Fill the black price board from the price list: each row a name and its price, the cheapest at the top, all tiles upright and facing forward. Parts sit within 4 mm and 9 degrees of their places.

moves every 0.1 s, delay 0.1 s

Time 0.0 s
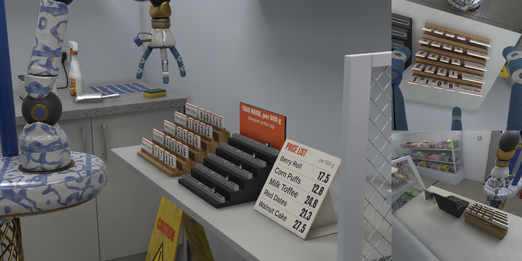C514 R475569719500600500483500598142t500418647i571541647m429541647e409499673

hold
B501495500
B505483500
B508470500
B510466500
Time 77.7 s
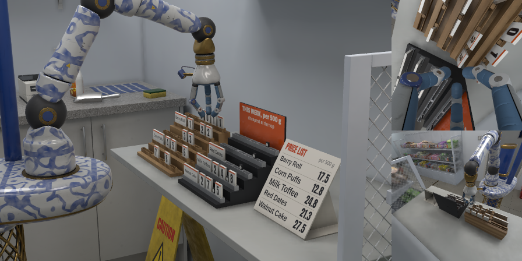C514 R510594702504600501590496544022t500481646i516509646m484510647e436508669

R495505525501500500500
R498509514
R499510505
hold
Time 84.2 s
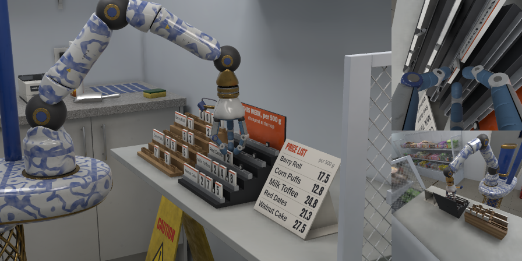C514 R524610653503600501590497543021t500481647i516509647m484509646e449514654

R490482529
R486484541
R483487548501500500500
R482488552501499500500
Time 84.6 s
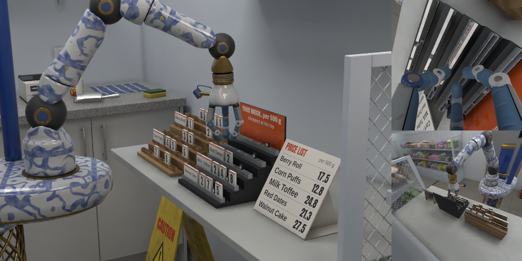C514 R521603664503600501590497543021t500481647i516509647m484509646e443511658

R482488553
R482489553
R482489553
R482490553501500500500
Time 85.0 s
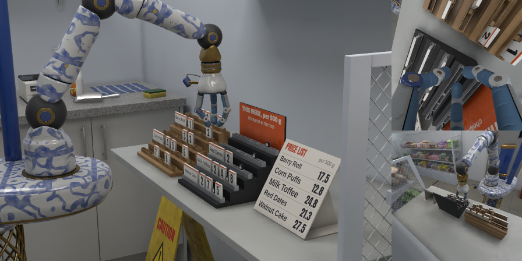C514 R513598686503600502590496543022t500481647i516509647m484509646e437508664

R482491553
R482492553501499500500
R482494553
R483495552
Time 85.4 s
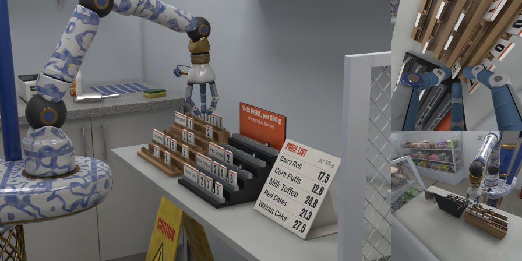C514 R506594708504600502590496544022t500481647i516509647m484509646e435508670

R484497549
R486502540
R489507529
R494509517501500499500
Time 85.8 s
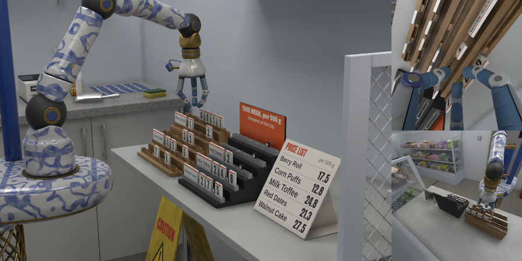C514 R499593728503600502590496544022t500481647i516509647m484509646e435510678

R498510507
hold
R500502500
hold
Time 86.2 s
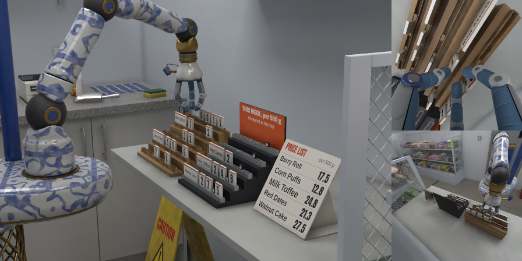C514 R497597733504600502590495544022t500481647i516509647m484509646e436511680

hold
R501505499
R501510499500499500500
R501516499
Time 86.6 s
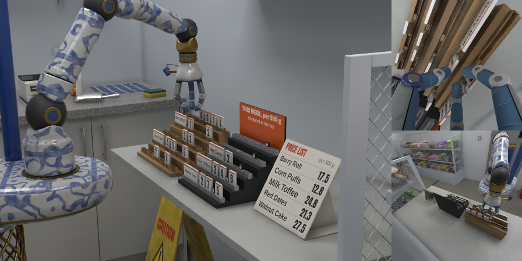C514 R497597733504600503590495544022t500481647i516509647m484509646e436511680

R500519499t500503500i497499500m502499500
R500518499t500505500i495498500m504498500
R500514500t500505500m504497500
R500509500t500505500i495497500m504497500
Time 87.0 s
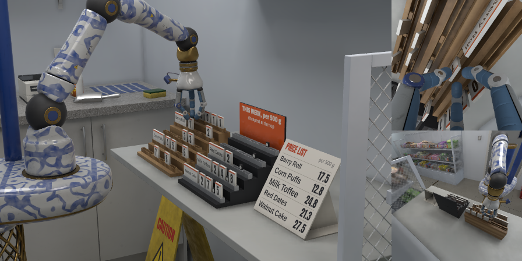C514 R497605733504600503589495545017t500484647i514508647m486509647e437512681

R500504500t500505500i496497500m504497500
R500502500t500500499i495497500m502499500
R500501500t500499499i495496499m500500499
Ri494496499
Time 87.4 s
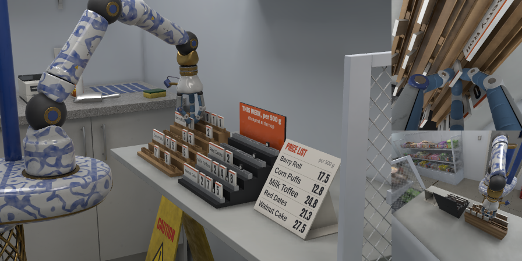C514 R497607733504600503589495545009t500487647i510507648m489507647e438513682

Rt500506498i493495496m507496497
Rt500518491i480488485m521487487
R500499500t500528483i470481472m531482474
R500495500t500530479i468479466m531481470
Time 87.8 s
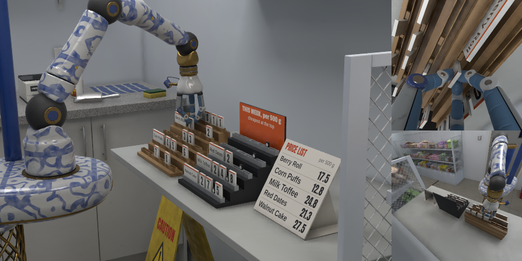C514 R497607733504600503589495545003t500488646i505505646m493505645e438513682

R500490500i468479467m531481469
R500485499m531481470
R501482496
R505483486
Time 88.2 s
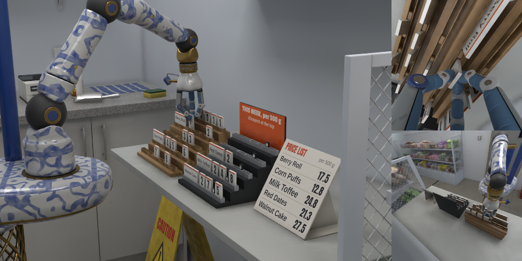C514 R497603732504600503589495545000t500489645i504505646m495505644e437512681

R509485474499500501500
R514486462
R516488454
R517489450
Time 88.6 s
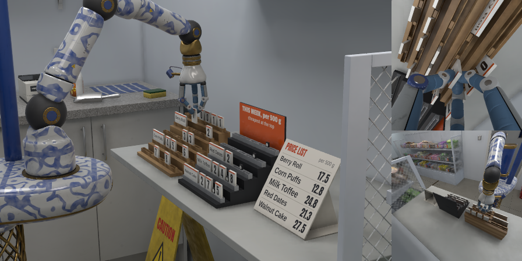C514 R501597723504600502589496545000t500489645i504505646m495505644e436510676

R518491449
R518492449
R518493449
R518493448
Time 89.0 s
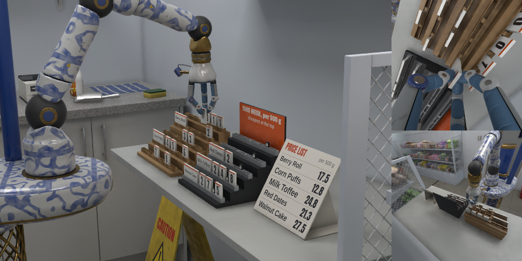C514 R508593702504600503589496545000t500489645i504505646m495505644e435507668

R518494448i469478468
R518496449
R518498449
R518499449499501500500
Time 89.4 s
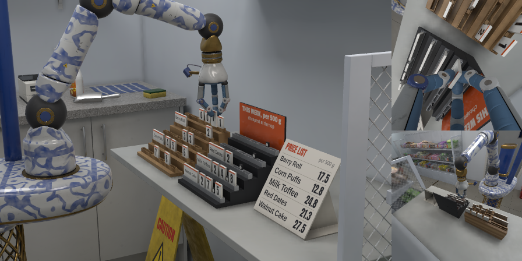C514 R516591680503600503589496545000t500489646i505504646m495505644e437507662

R518501449
R518505449
R517510450
R515518458499500500500
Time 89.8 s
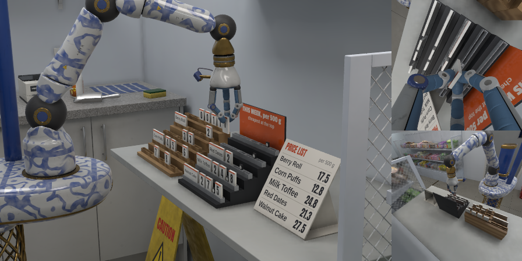C514 R523592659503600502590496544000t500489646i505504646m495505644e443510655

R511526468t500528480i468480466
R507530481
R503530491500500500500
R501523497
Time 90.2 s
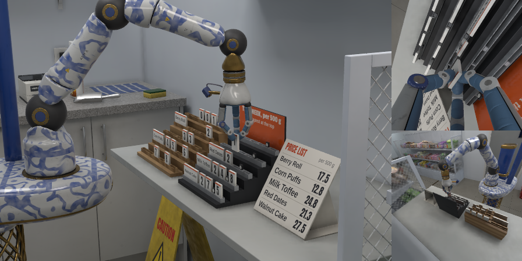C514 R528601645502600502590497544000t500489645i504505646m495505644e449515651

R500514499
R499506500
hold
hold
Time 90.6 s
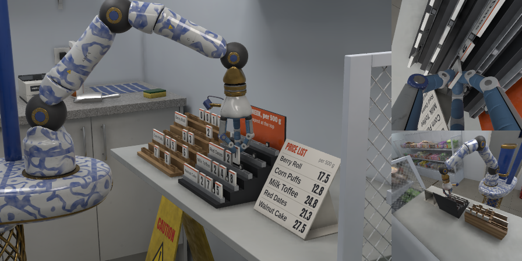C514 R529608644502600502590497544000t500489645i504505646m495505644e451517650

hold
R501502501
R501505501
R501507500
R500507500t500522486i474483477m525485479
